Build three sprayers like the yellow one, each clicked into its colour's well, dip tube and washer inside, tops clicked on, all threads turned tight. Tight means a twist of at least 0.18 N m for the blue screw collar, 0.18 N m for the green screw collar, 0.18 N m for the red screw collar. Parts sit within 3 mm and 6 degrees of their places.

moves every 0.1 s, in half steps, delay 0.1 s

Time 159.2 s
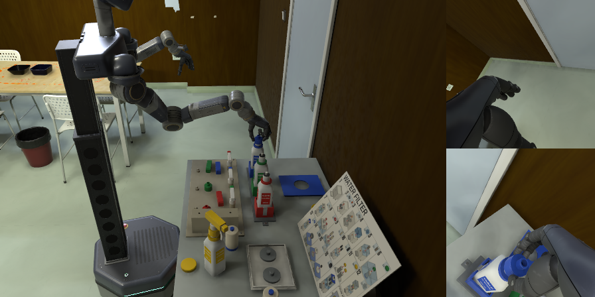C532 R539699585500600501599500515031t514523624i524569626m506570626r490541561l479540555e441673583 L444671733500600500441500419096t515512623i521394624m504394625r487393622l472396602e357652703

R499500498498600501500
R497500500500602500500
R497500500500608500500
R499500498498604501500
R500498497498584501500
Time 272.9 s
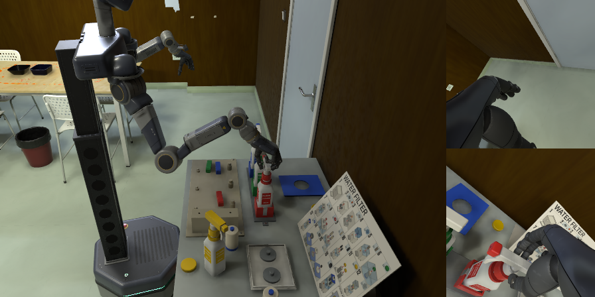C532 R541691517503599490600497498028t515525624i524568625m507567625r490540566l479539559e448680513 L444671733500600500441500419096t515512623i521394624m504394625r487393622l472396602e357652703

R499478498
R499458498t500499500i500501500m500502500
R497442500i500502500
R494438505501498502500e530472483
R484448519502498503500e523476488
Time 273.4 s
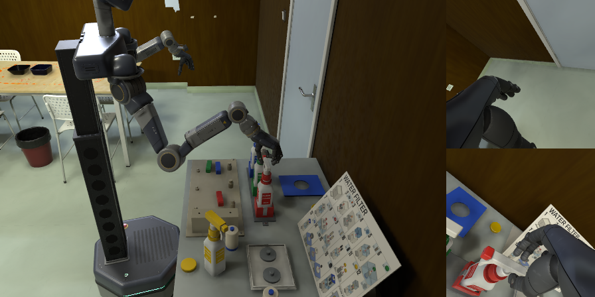C532 R541683517503599490600497498029t515525624i524569625m507569625r490540566l478539559e451677512 L444671733500600500441500419096t515512623i521394624m504394625r487393622l472396602e357652703

R473468534504498505500
R461498555504498505500
R452524570504498505500
R446538576504498505500
R443544578504498505500
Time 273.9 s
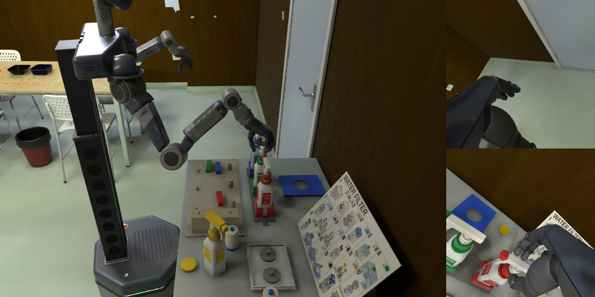C532 R533678529500600493600500500030t515525624i524569625m507569625r490540566l478539559e452677514 L444671733500600500441500419096t515512623i521394624m504394625r487393622l472396602e357652702

R443546578502498506500
R446544579504496505500
R446544579504496505500e464526526
R445546577504498505500
R445546577504498505500
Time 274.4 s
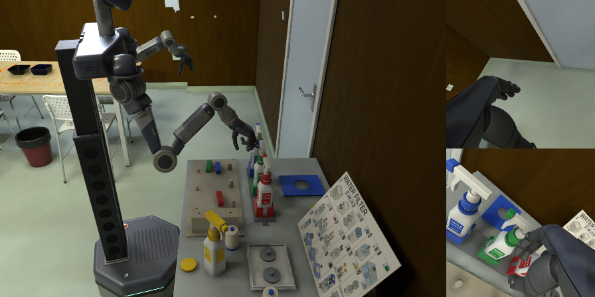C532 R518690551495600495600505503030t515525624i524569625m507569625r490540566l478539559e441686523 L444671733500600500441500419096t515512623i521394624m504394625r487393622l472396602e357652703

R445544577504498505500
R445544577504498505500
R446548576504498505500
R450556571504498505500
R454566566504498505500
